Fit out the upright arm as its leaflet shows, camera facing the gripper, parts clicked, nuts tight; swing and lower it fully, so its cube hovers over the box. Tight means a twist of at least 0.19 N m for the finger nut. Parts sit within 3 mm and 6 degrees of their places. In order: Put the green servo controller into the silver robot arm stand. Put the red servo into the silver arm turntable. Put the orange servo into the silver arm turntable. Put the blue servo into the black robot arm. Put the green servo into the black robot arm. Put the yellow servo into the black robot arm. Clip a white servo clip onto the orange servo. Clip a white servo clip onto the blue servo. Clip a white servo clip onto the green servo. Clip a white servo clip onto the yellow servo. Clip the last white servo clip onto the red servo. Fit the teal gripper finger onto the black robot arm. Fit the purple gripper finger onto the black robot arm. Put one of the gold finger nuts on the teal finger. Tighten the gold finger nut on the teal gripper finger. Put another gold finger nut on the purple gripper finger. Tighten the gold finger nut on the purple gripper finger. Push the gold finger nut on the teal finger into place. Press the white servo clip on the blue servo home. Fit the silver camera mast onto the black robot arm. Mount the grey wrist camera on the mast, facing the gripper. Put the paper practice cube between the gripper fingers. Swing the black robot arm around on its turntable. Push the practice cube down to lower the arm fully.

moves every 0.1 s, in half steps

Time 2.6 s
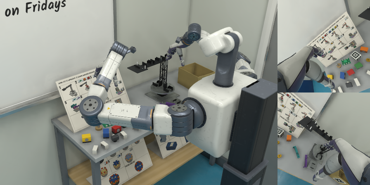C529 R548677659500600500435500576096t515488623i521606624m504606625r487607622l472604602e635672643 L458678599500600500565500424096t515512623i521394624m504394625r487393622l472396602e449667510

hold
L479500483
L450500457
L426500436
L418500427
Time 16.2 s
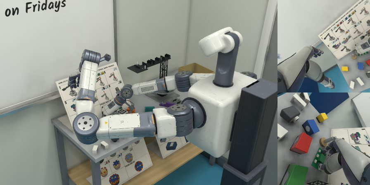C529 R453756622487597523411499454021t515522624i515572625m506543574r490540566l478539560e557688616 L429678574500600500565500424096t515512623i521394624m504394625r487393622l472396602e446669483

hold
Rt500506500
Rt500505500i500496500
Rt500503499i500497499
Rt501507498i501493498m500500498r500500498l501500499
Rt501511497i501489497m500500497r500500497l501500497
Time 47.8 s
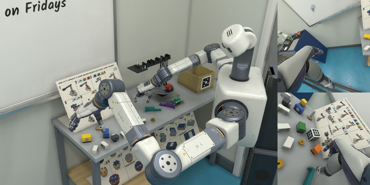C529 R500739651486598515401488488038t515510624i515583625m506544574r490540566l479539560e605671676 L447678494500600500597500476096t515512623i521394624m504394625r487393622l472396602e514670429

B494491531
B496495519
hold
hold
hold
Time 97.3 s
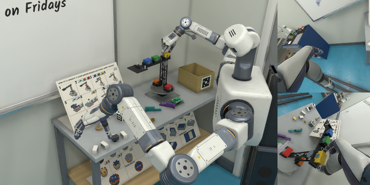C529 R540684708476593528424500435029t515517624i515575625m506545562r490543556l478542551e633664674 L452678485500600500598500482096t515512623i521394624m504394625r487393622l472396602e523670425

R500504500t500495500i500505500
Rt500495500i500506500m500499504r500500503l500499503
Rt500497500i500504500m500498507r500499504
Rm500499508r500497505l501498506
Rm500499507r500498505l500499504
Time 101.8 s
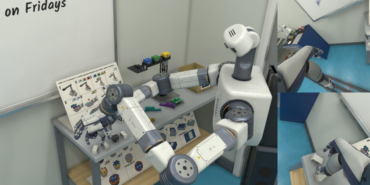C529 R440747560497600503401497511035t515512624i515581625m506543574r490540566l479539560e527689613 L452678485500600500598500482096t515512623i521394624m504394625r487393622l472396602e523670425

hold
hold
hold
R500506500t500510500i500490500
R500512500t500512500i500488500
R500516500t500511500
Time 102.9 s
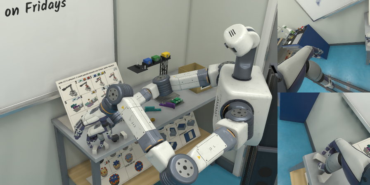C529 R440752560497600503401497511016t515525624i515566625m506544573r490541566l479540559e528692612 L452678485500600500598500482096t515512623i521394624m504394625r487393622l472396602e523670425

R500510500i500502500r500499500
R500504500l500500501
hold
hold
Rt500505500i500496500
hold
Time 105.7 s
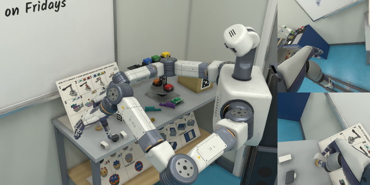C529 R446723598498600504400498509008t515531624i516563625m507545563r490543556l478542551e539677643 L452678485500600500598500482096t515512623i521394624m504394625r487393622l472396602e523670425

R517440602503496498500e543466558
R521442604502496499500e546474556
R522444605502494499500e550474553
R525446606501492497500
R526448605501490497500
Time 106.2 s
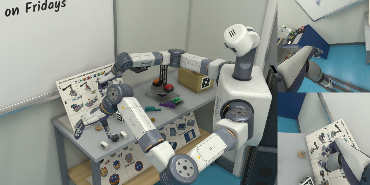C529 R451708624500600505400499504008t515531624i516563625m507545563r490543556l478542551e550670657 L452678485500600500598500482096t515512623i521394624m504394625r487393622l472396602e523670425

R529450605500488500500
R532454606500488500500
R533454608502486499500
R535456607503486501500
R535458607503484501500e545482528
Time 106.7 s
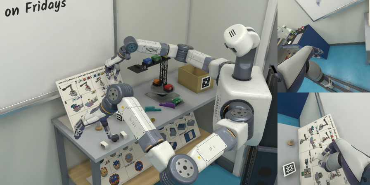C529 R459696650499600506400499493008t515531624i516563625m507545563r490543556l478542551e562667666 L452678485500600500598500482096t515512623i521394624m504394625r487393622l472396602e523670425

R538462607501482502500
R540464608500480500500
R545468607501480502500
R546470609503478501500
R549474607503478501500
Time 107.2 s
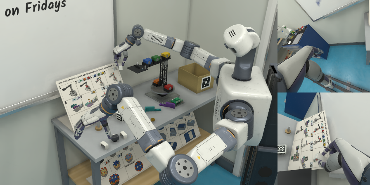C529 R470688677497600507403498477008t515531624i516563625m507545563r490543556l478542551e571664671 L452678485500600500598500482096t515512623i521394624m504394625r487393622l472396602e523670425

R552478607503476501500
R558486605501476502500
R563496602500476500500e503482501
R570508595500478500500e507486503
R578520588500478500500e508488504
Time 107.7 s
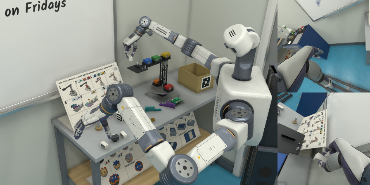C529 R485685702495600506409498458008t515531624i516563625m507545563r490543556l478542551e573661671 L452678485500600500598500482096t515512623i521394624m504394625r487393622l472396602e523670425

R581538576500478500500
R586552561499480498500
R586568543499482498500
R585580527496486498500
R584586514496488498500
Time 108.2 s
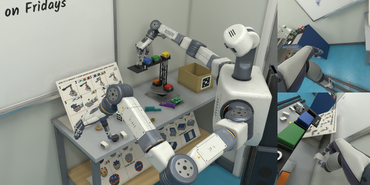C529 R505699716494600504417497444008t515531624i516563625m507545563r490543556l478542551e582666675 L452678485500600500598500482096t515512623i521394624m504394625r487393622l472396602e523670425

R582588508496490498500
R579588503496490498500
R579588503496490498500
R570582501496490498500
R554570502
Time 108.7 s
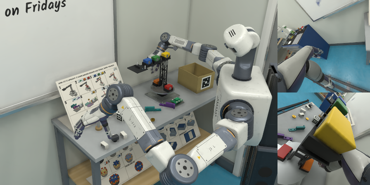C529 R525721717496600501423497437008t515531624i516563625m507545563r490543556l478542551e600672678 L452678485500600500598500482096t515512623i521394624m504394625r487393622l472396602e523670425

R533550502497496499500
R516524502
hold
hold
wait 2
R500502500500502500500
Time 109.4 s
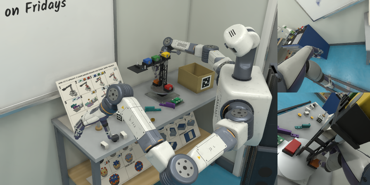C529 R529727717496600499424496435008t515531624i516563625m507545563r490543556l478542551e602673678 L452678485500600500598500482096t515512623i521394624m504394625r487393622l472396602e523670425

R499504498
R499506498500502500500
R500510500
R500512500
R500512500
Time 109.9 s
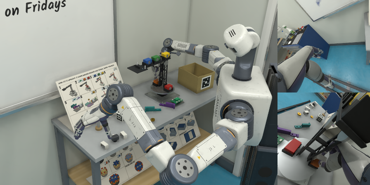C529 R529729717496600499423496436008t515531624i516563625m507545563r490543556l478542551e603674678 L452678485500600500598500482096t515512623i521394624m504394625r487393622l472396602e523670425

R500510500
R500510500
R500512500
R500512500
R500512500
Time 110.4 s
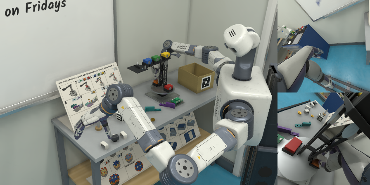C529 R529732717496600499423496436008t515531624i516563625m507545563r490543556l478542551e602675678 L452678485500600500598500482096t515512623i521394624m504394625r487393622l472396602e523670425

R500510500
R500510500
R500512500
R498502501
R498500501
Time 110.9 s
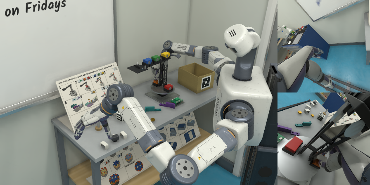C529 R529732717496600500423497436008t514531624i516563625m507545563r490543556l478542551e602675678 L452678485500600500598500482096t515512623i521394624m504394625r487393622l472396602e523670425

hold
hold
hold
hold
Rt502509498i501490497
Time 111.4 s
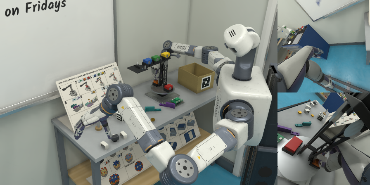C529 R529732717496600499423496436008t515531624i516563625m507545563r490543556l478542551e602675678 L452678485500600500598500482096t515512623i521394624m504394625r487393622l472396602e523670425

Rt500504499i500496499
Rt500499500i500501500
Rt500497500i500503500
Rt500495500i500504500
Rt500494500i500505500m500499504r500498504l500498503
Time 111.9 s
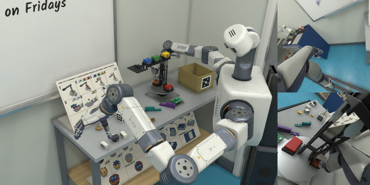C529 R529732717496600499423496436012t515529624i515566626m507545563r490543556l478542551e602675678 L452678485500600500598500482096t515512623i521394624m504394625r487393622l472396602e523670425

Rt500494500m500498507r500499503l500499503
Rt500495500i500502500m500499508r500498507l501498506
Rt500498500m499499507l500500504
R504490502t500500501m500500502r500500504
R509476506m500500502r500500502l500500502
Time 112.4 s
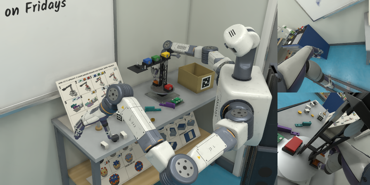C529 R529732717496600499423496436019t515523624i515570626m506543572r490541563l478540557e602675678 L452678485500600500598500482096t515512623i521394624m504394625r487393622l472396602e523670425

R519476514t500501500m500500502r500500502
R527488518
R523500516r500500502l500500501
R511502509m500501501r500499501
hold
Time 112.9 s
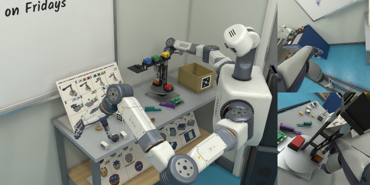C529 R534729721496600499423496436018t515524624i515570626m506543574r490541566l478540559e603674678 L452678485500600500598500482096t515512623i521394624m504394625r487393622l472396602e523670425

Rl501499501
hold
R499502498
R500506500
R500510500
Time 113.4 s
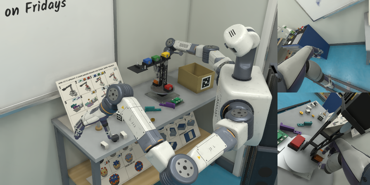C529 R534730721496600499423496436018t515524624i515570626m506544574r490540566l479539559e603674678 L452678485500600500598500482096t515512623i521394624m504394625r487393622l472396602e523670425

R500512500
R500514500
R500514500
R500512500
hold
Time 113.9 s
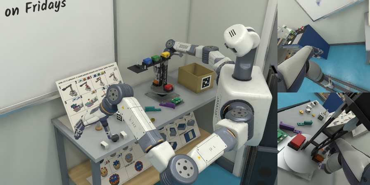C529 R534732720495600499423496437018t515524624i515569625m506544574r490540566l479539559e603675678 L452678485500600500598500482096t515512623i521394624m504394625r487393622l472396602e523670425

R501500502
hold
hold
hold
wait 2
R495474503500502500500t500489500i499511499
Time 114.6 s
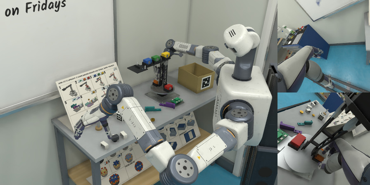C529 R534732720496600499423496436018t515524624i515570626m506544574r490540566l479539559e603675678 L452678485500600500598500482096t515512623i521394624m504394625r487393622l472396602e523670425

R489446509500506500500i499514499
R476416518500512500500t500491500i500510500
R466402525499518498500i500503500
R459394529499520498500
R457392529499522498500i500499500
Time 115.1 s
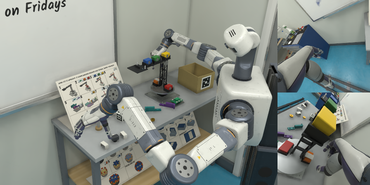C529 R528712725496600499416496445034t515513624i515581625m506544574r490540566l479539559e595671677 L452678485500600500598500482096t515512623i521394624m504394625r487393622l472396602e523670425

R457392514500524500500i500499500
R459390496500526500500
R465400473501526502500
R468412449501526502500e553492508
R474430424502526503500e579498510
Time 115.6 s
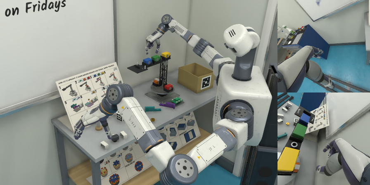C529 R518687722495600500407496465034t515513624i515580625m506544574r490540566l479539559e593664677 L452678485500600500598500482096t515512623i521394624m504394625r487393622l472396602e523670425

R477442405501526504500e584496507
R485452390502524506500
R487462383502522506500
R489474382502520506500
R488482381499520506500
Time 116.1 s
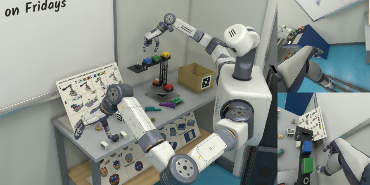C529 R514675696492600504402493484034t515513624i515580625m506544574r490540566l479539559e611663678 L452678485500600500598500482096t515512623i521394624m504394625r487393622l472396602e523670425

R488494381499520506500
R488504381499520503500
R486518382499520503500
R483530384498520501500
R480546391498520501500
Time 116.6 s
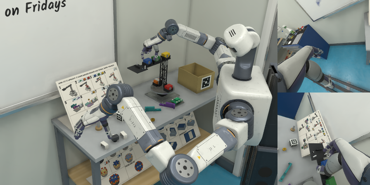C529 R511677667490599506401490501034t515513624i515580625m506544574r490540566l479539559e614663678 L452678485500600500598500482096t515512623i521394624m504394625r487393622l472396602e523670425

R479556396497518499500
R479568403497516499500
R478576409496516498500
R476584417496514498500
R476588425496514498500e440522497
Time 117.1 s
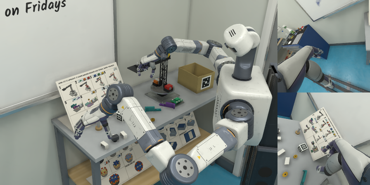C529 R505694643492599506402491516034t515513624i515580625m506544574r490540566l479539559e603667678 L452678485500600500598500482096t515512623i521394624m504394625r487393622l472396602e523670425

R477592429497512495500
R478594431497512495500
R477598433495512496500
R477600436495512496500
R477600436497512495500
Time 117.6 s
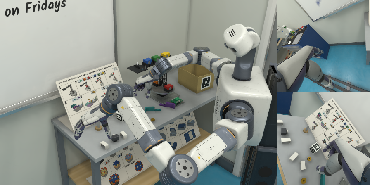C529 R500718626496600503404495526034t515513624i515580625m506544574r490540566l479539559e587676675 L452678485500600500598500482096t515512623i521394624m504394625r487393622l472396602e523670425

R477600436497510495500e432552470
R477600436498510497500e435552467
R478596438496510498500
R483586449498510497500
R488572464
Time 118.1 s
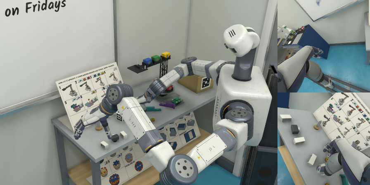C529 R494742611500600500406500535034t515513624i515580625m506544574r490540566l479539559e572690667 L452678485500600500598500482096t515512623i521394624m504394625r487393622l472396602e523670425

R493546483500504500500
hold
hold
hold
hold
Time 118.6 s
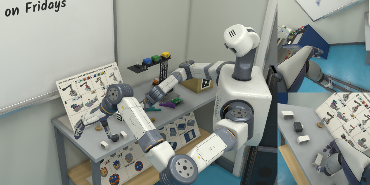C529 R493748609500600500407500537034t515513624i515580625m506544574r490540566l479539559e570693665 L452678485500600500598500482096t515512623i521394624m504394625r487393622l472396602e523670425

R502524499499498498500t500502500i500498500e505500497 Le503492498
R502544499499496498500t501507500i501493500m500500498r500501499l500500499e506506494
R503540498t500503500i500497500m499500500r500501500l501500500
Rt501507499i501493499m500500499r500501499l500500499
Rt500498500i500503500m500500501r500500501l500500501
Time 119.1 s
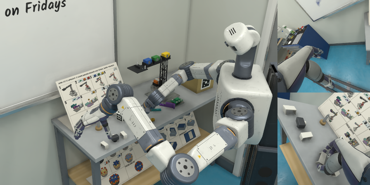C529 R494754609501600500406501535025t516519624i515574625m506544573r490541565l479539559e571695664 L452678485500600500598500482096t515512623i521394624m504394625r487393622l472396602e524669425

hold
hold
Rt500502500i500498500
Rt500505500i500495500
hold
Rt500504500i500496500
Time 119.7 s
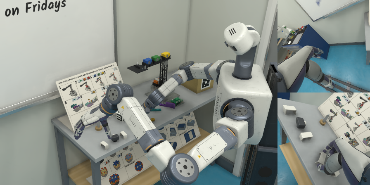C529 R494754609500600500406501535024t515520624i515574625m506544574r490540566l479539560e571695664 L452678485500600500598500482096t515512623i521394624m504394625r487393622l472396602e523669425

Rt500499500i500501500
Rt500504499i500496499r500500499l500500499
Rt500508499i501492499m500500497r500500497l500500497
R499490503t500512498i501488498l501500497
R502474506m500500497r500500497
R507452517500502500500t501511498i501489498m500500497r500500497l501501497
R514434532500504500500m500500497
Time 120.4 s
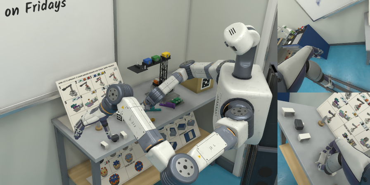C529 R494749610501600500406501535022t515521624i515573625m506544570r491540562l479539556e572692665 L452678485500600500598500482096t515512623i521394624m504394625r487393622l472396602e523669425

R522420548501506502500m500500497r500500497
R525414556501508502500m500500497r500500497l500500498
R528410561500508500500
R527408562500508500500m500500497r499501497l500500498
R527408562500508500500e552444528
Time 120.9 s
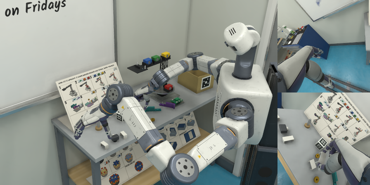C529 R500728624499600500409499541022t515522624i515573625m506544566r491540559l479540553e583681673 L452678485500600500598500482096t515512623i521394624m504394625r487393622l472396602e523669425

R525410560500508500500m500500497l500501498e548446521
R527410562500510500500
R527410562500510500500m500501498r500501499l500501499
R525410563502510499500
R524410565502510499500
